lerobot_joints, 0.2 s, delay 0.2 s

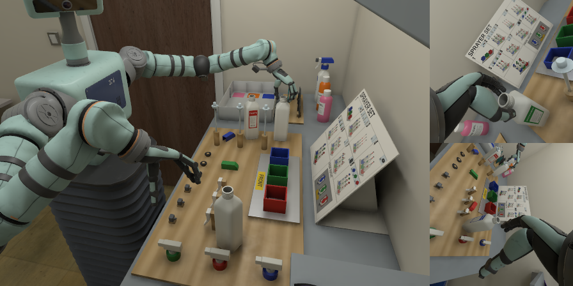R joints 27 70 6 122 113 -100 10, 430 -321 271, 28 -20 -94, 57 82 -1, 81, tips 13 -10 103, 20 89 104, 6 90 105. L joints 56 56 -25 70 94 -86 18, 620 363 197, 0 0 -100, -94 34 0, 39, tips 13 -14 105, 20 -65 105, 5 -65 105. Torso joints 317. Base. Camera 635 -724 647, -24 82 -52, 97 24 -5
{"right_j1.pos": 27.3, "right_j2.pos": 70.4, "right_j3.pos": 5.7, "right_j4.pos": 122.1, "right_j5.pos": 112.7, "right_j6.pos": -100.2, "right_j7.pos": 10.5, "right_grip.pos": 100, "right_thumb_x.pos": 12.7, "right_thumb_y.pos": -10.4, "right_thumb_z.pos": 103.3, "right_index_x.pos": 19.8, "right_index_y.pos": 88.9, "right_index_z.pos": 104.3, "right_middle_x.pos": 5.5, "right_middle_y.pos": 89.6, "right_middle_z.pos": 105.3, "left_j1.pos": 56.0, "left_j2.pos": 55.8, "left_j3.pos": -24.5, "left_j4.pos": 69.6, "left_j5.pos": 93.7, "left_j6.pos": -85.6, "left_j7.pos": 17.7, "left_grip.pos": 48, "left_thumb_x.pos": 12.7, "left_thumb_y.pos": -13.5, "left_thumb_z.pos": 104.6, "left_index_x.pos": 19.8, "left_index_y.pos": -64.8, "left_index_z.pos": 105.4, "left_middle_x.pos": 5.3, "left_middle_y.pos": -65.1, "left_middle_z.pos": 104.9, "t1.pos": 316.8, "forward.pos": 0.0, "left.pos": 0.0, "turn_left.pos": 0.0}

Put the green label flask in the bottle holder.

{"right_j1.pos": 27.3, "right_j2.pos": 70.3, "right_j3.pos": 5.7, "right_j4.pos": 122.1, "right_j5.pos": 112.7, "right_j6.pos": -100.2, "right_j7.pos": 10.4, "right_grip.pos": 100, "right_thumb_x.pos": 12.6, "right_thumb_y.pos": -10.3, "right_thumb_z.pos": 103.3, "right_index_x.pos": 19.8, "right_index_y.pos": 89.0, "right_index_z.pos": 104.3, "right_middle_x.pos": 5.6, "right_middle_y.pos": 89.6, "right_middle_z.pos": 105.3, "left_j1.pos": 56.0, "left_j2.pos": 55.8, "left_j3.pos": -24.5, "left_j4.pos": 69.6, "left_j5.pos": 93.7, "left_j6.pos": -85.6, "left_j7.pos": 17.7, "left_grip.pos": 31, "left_thumb_x.pos": 12.7, "left_thumb_y.pos": -20.2, "left_thumb_z.pos": 104.6, "left_index_x.pos": 19.8, "left_index_y.pos": -56.1, "left_index_z.pos": 105.4, "left_middle_x.pos": 5.3, "left_middle_y.pos": -58.2, "left_middle_z.pos": 104.9, "t1.pos": 316.8, "forward.pos": 0.0, "left.pos": 0.0, "turn_left.pos": 0.0}
